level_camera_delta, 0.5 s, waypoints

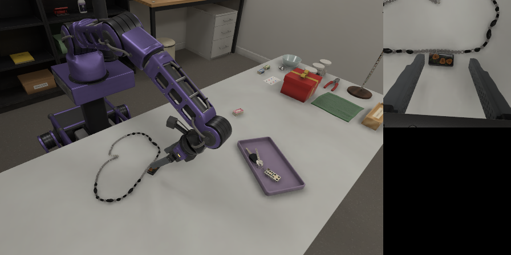R -62 558 515, -59 75 31, 47 1 88, 66. Camera 1370, 4 64 77, 100 -6 0

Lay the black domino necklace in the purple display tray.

R478514500500500502500
